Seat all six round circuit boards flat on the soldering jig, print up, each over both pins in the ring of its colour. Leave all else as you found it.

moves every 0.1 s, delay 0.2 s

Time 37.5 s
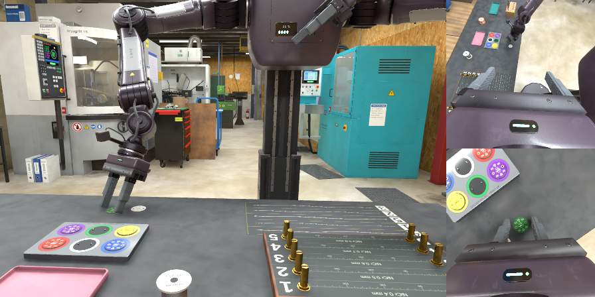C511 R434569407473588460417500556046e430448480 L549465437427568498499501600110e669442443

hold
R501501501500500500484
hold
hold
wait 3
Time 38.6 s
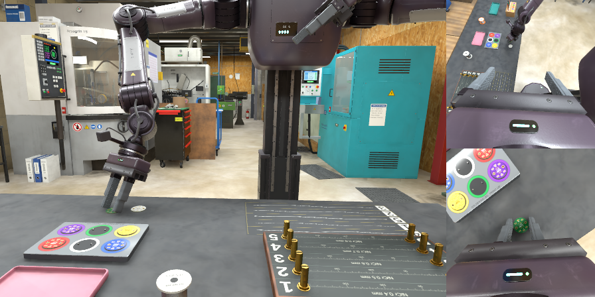C511 R434569407473587460417500556035e430448480 L549465437427568498499501600110e669442443

R500493501
R501483498
R503475485500499500500
R506474472500498500500
R509483460500496500500
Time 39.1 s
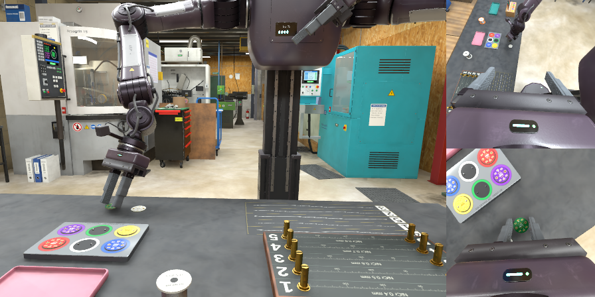C511 R434563404473587459417500555035e429446481 L549465437427568498499501600110e669442443

R510492454500496501500
R510499453500496501500
R509503458500496500500
R506507472
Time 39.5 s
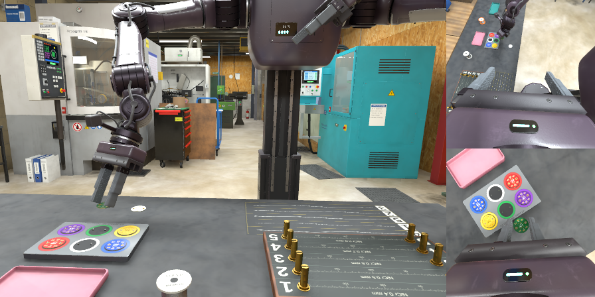C511 R438559385475587458414500550035e434450470 L549465436427568498498501600110e669442443

R504508486
R502508496
R501506500
R501503502500499500500
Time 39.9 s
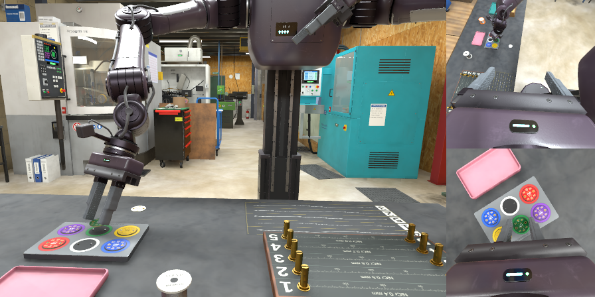C511 R440562376476587458413500549035e438454463 L549465436427568498499501600110e669442443

hold
hold
hold
R500500500
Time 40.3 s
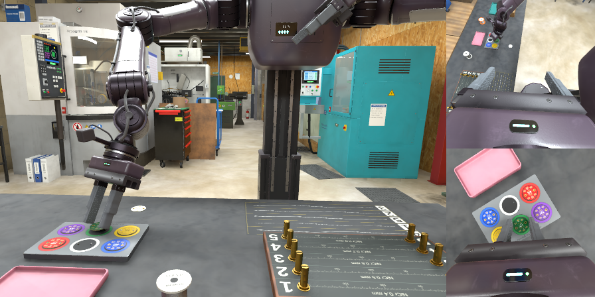C511 R440564376477588458412500548035e438454463 L549465436427568498499501600110e669442443

R500501500500501500500
R501501501
R501501501
R500502501
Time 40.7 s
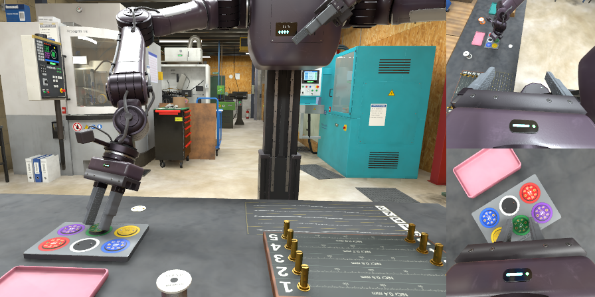C511 R440564376477588458413500549035e439455462 L549465436427568498499501600110e669442443

R500502501
R501501501
R501501501
hold
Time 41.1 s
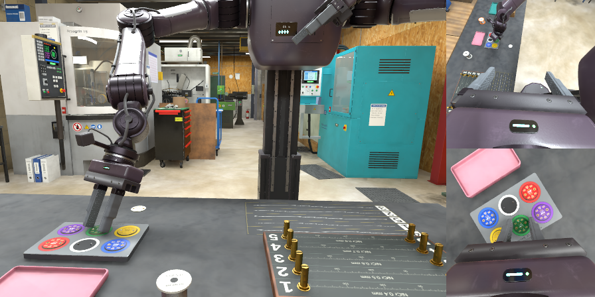C511 R439566376476588458413500549035e439455462 L549465437427568498499501600110e669442443

hold
R501500501500500500511
hold
hold
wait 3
